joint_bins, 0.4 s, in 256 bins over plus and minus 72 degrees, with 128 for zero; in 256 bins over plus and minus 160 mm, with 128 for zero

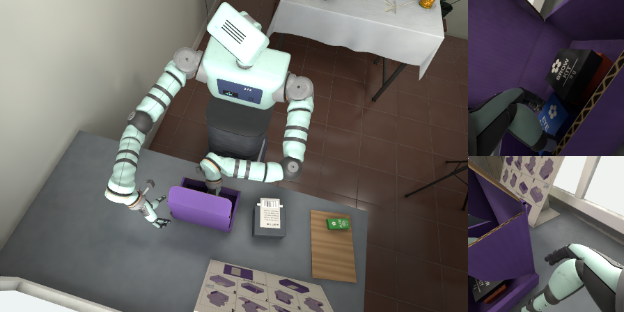R joints 83 36 -33 50 118 -104 43, 657 -132 906, -49 34 -80, 83 44 -33, 79, tips 13 -7 104, 18 84 106, 4 85 105. L joints 84 28 -69 94 77 -126 118, 568 36 821, 2 31 -95, -100 -4 -3, 49, tips 13 -8 104, 17 -69 105, 3 -70 105. Torso joints 159. Base. Camera 836 124 1863, -44 -7 -90, -27 96 6

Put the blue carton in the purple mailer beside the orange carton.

128 128 128 128 128 128 128 249 128 128 128 128 128 128 128 128 128 128 128 128 128 127 129 127 108 127 132 128 128 126 129 128 127 128 128 128 128 128
